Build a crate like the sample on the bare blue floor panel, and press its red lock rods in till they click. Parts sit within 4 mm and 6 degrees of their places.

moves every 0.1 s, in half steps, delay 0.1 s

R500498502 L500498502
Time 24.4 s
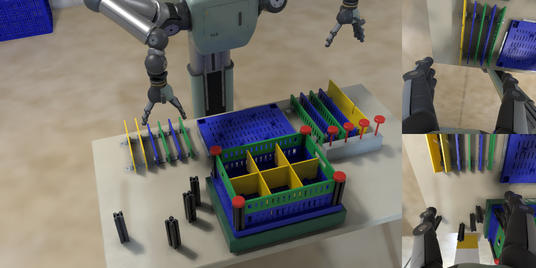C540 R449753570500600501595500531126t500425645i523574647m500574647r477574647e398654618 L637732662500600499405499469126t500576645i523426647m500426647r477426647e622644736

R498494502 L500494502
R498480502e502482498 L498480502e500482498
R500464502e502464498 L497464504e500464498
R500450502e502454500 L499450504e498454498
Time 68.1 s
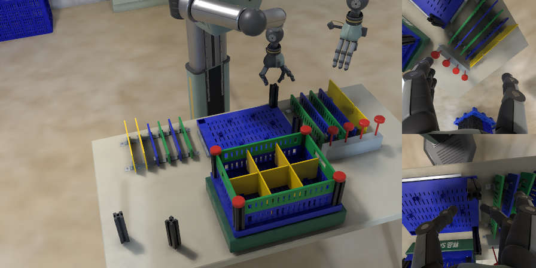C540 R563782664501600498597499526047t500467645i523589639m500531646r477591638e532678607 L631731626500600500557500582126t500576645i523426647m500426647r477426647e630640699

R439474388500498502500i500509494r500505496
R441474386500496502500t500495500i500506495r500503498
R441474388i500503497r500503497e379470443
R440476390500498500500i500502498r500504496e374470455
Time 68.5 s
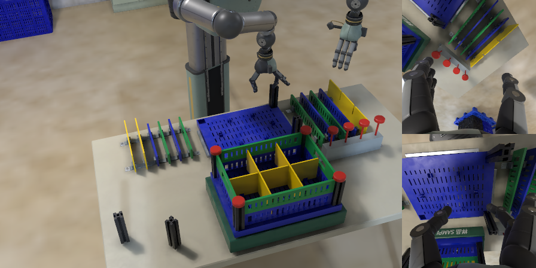C540 R551775640501600498596499528068t500456645i523601631m500542646r477598633e508671590 L631731626500600500557500582126t500576645i523426647m500426647r477426647e630639699

R441476388500498500500
R439476388500498502500
R441474388500498502500i500504496
R441474388500496502500e391486497
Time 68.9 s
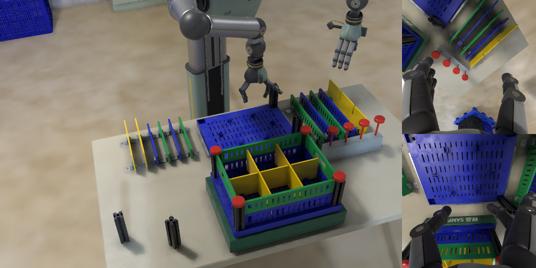C540 R536769612501600499595500530069t500456645i523600632m500543646r477602629e473666582 L630731626500600500557500582126t500576645i523426647m500426647r477426647e630639699

R441474386e401486505
R441474386500498500500e413492509
R442474391500498500500
R443474389
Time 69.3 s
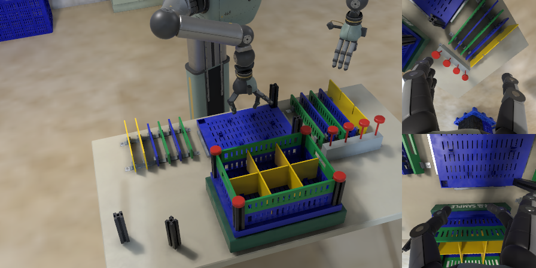C540 R525764590501600500595499532069t500456645i523600632m500543646r477602629e457664583 L630731626500600500557500582126t500576645i523426647m500426647r477426647e630639699

R441474388498496502500
R443474389e467494510
R445476395500498502500e482492507
R450476404500498502500e495494503
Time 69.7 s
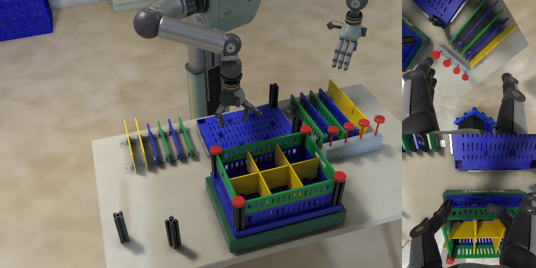C540 R512759565501600500594499534069t500456645i523600632m500543646r477602629e444664586 L630731625500600500557500582126t500576645i523426647m500426647r477426647e630639699

R459482427e504494501
R473486450498498500500
R489492475
hold
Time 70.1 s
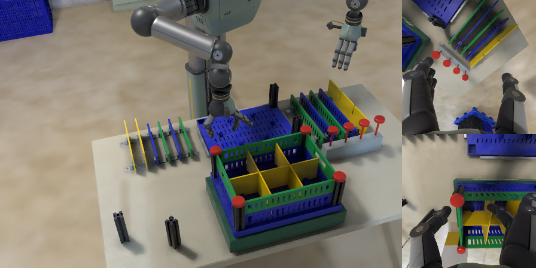C540 R503755548500600500594499535069t500456645i523600632m500543646r477602629e443663586 L630731625500600500557500582126t500576645i523426647m500426647r477426647e630639699

R501496504
hold
hold
hold
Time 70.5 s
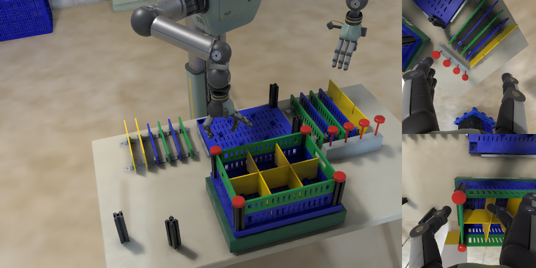C540 R503755547500600500594500535069t500456645i523600632m500543646r477602629e443663586 L630731626500600500557500582126t500576645i523426647m500426647r477426647e630639699

R501498504
R503498505
hold
R501498504
hold
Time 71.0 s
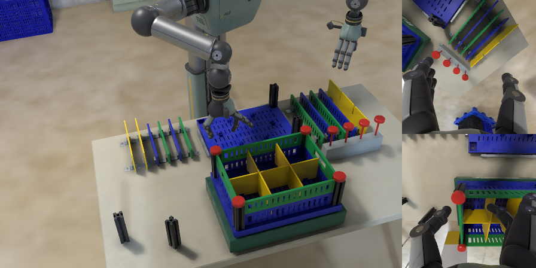C540 R503755547500600500594500535069t500456645i523600632m500543646r477602629e443663586 L630731626500600500557500582126t500576645i523426647m500426647r477426647e630639699

hold
B500497500
B499488500
B497476500
B496464500
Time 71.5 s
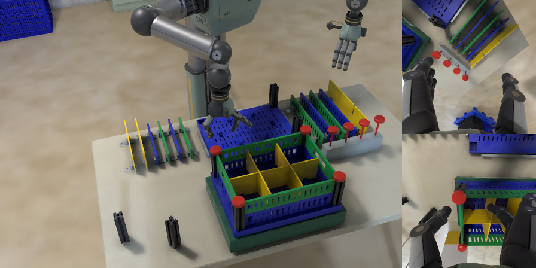C540 R502754546500600500594500535069t500456645i523600632m500543646r477602629e441663585 L630731625500600500557500582126t500576645i523426647m500426647r477426647e628639698

B495454499
B495446499
B494443500
B494444500
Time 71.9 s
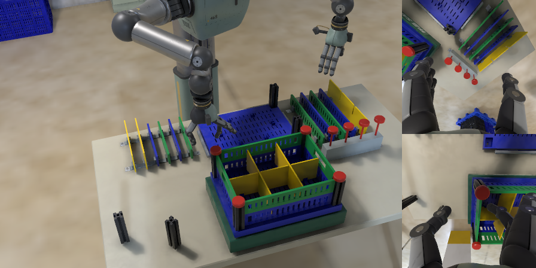C540 R482755535500600500594500535069t500456645i523600632m500543646r477602629e419663573 L609731613500600500557500582126t500576645i523426647m500426647r477426647e606639685

B494447499
B495453499
B496460500
B497471500
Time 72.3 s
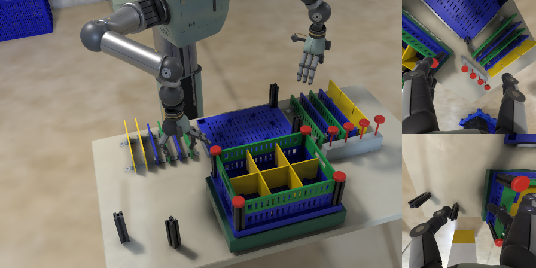C540 R463755525501600500594500535069t500456645i523600632m500543646r477602629e404663565 L591731603500600501557499582126t500576645i523426647m500426647r477426647e591639677

B498484500
hold
hold
hold
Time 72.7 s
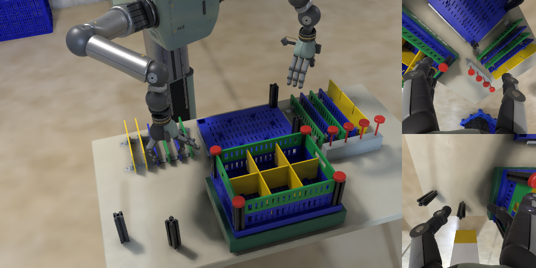C540 R456755521501600500594500535069t500456645i523600632m500543646r477602629e397662561 L583731599500600501557499582126t500576645i523426647m500426647r477426647e584639673

hold
hold
hold
hold
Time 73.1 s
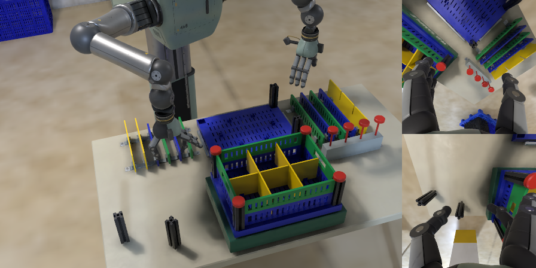C540 R458754521500600500594500535069t500456645i523600632m500543646r477602629e397663561 L585731600500600500557500582126t500576645i523426647m500426647r477426647e584639673

hold
hold
R483508493
R458522475
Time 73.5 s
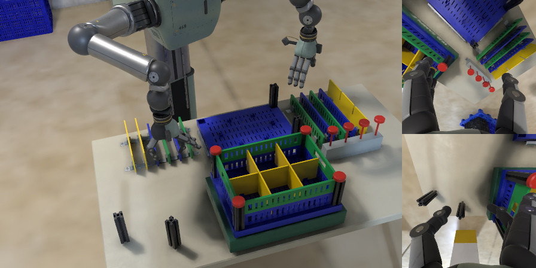C540 R457755521500600500594500535069t500456645i523600632m500543646r477602629e397663561 L584731599500600500557500582126t500576645i523426647m500426647r477426647e584639673

R431540456
R413550444
R404554438
R402556438
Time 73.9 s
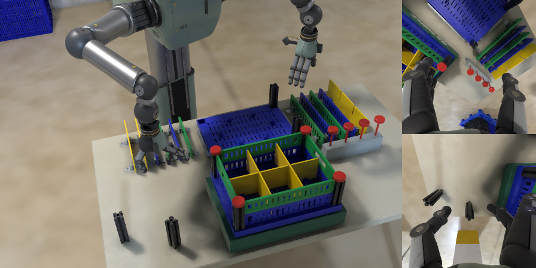C540 R444763512500600500594500535069t500456645i523600632m500543646r477602629e392668561 L584731599500600500557500582126t500576645i523426647m500426647r477426647e584639673

R404556438
R406554439e510548490
R415552446e521550488
R425554455498502502500e529552487
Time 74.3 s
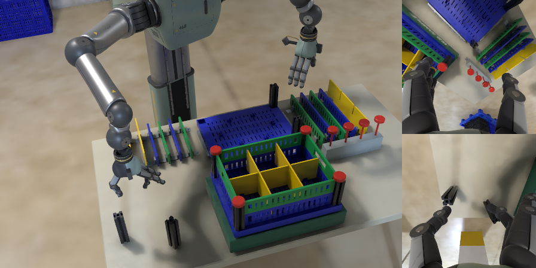C540 R423775497501600501594499535069t500456645i523600632m500543646r477602629e391676560 L584731599500600500557500582126t500576645i523426647m500426647r477426647e584639673

R451548470
R474538487
R489520496
hold
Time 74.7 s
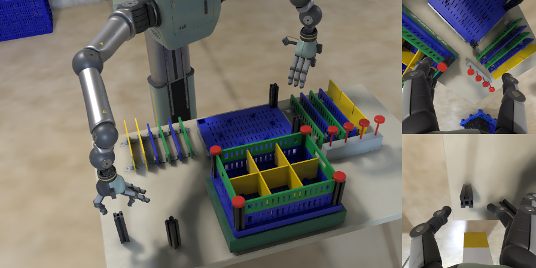C540 R410787490500600500594500535069t500456645i523600632m500543646r477602629e396685558 L584731599500600500557500582126t500576645i523426647m500426647r477426647e584639673

hold
hold
R501518504t500502500i500503497m500498500
R501538504t500505500m500494500
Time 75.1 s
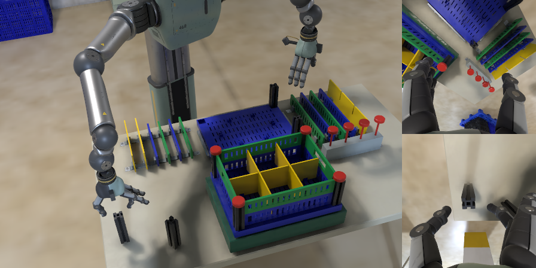C540 R410788490500600500594500535069t500456645i523600632m500543646r477602629e396686558 L584731599500600500557500582126t500576645i523426647m500426647r477426647e584639673

R502544502t500509500m500491500
R500538502500500500500t500511500m500489500
R501522504t500512500m500489500
Rt500512500m500488500
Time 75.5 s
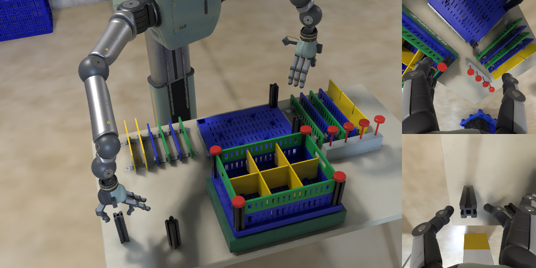C540 R410797490500600500594500535052t500464645i523599632m500533646r477602629e400691557 L584731599500600500557500582126t500576645i523426647m500426647r477426647e584639673

Rt500512500m500488500
Rt500512500m500488500
Rt500503499i500503497m500497499
Rt500507498i500501499m500490497r500497503
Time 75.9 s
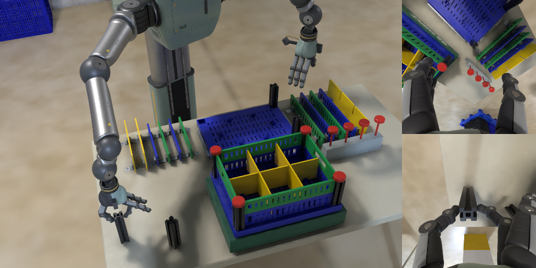C540 R411797490500600500594500535028t500476645i523599632m500521647r477602629e400691557 L584731599500600500557500582126t500576645i523426647m500426647r477426647e584639673

Rt500512496i500499501m500482493r500495505
Rt500515495i500496503m500478492r500494505
Ri500495504m500480492r500494505
Rt500515495i500494504m500479492r500494505
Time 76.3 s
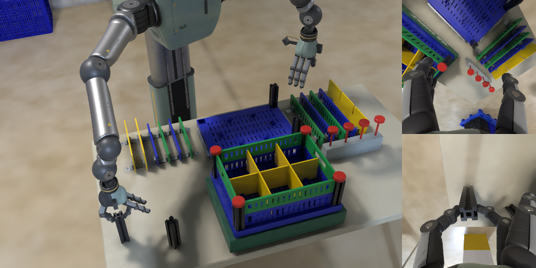C540 R411798490500600500594500535024t500477645i523597634m500519646r477599633e400691557 L584731599500600500557500582126t500576645i523426647m500426647r477426647e584639673

R499494506i500494504r500493505
Rr500493505
Rt500510497i500494504m500486495
Rt500506498i500494504m500491497r500495503
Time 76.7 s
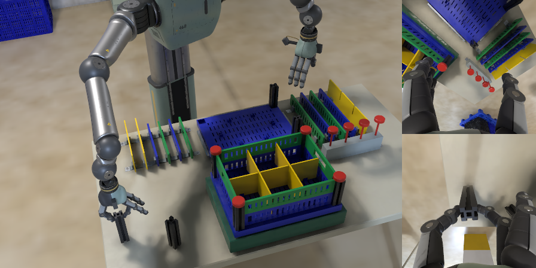C540 R410797490500600500594500535023t500478644i523590639m500519646r477591639e399691557 L584731599500600500557500582126t500576645i523426647m500426647r477426647e584639673

Ri500495503
Ri500499501r500497502
R501484506r500497502
R502464511
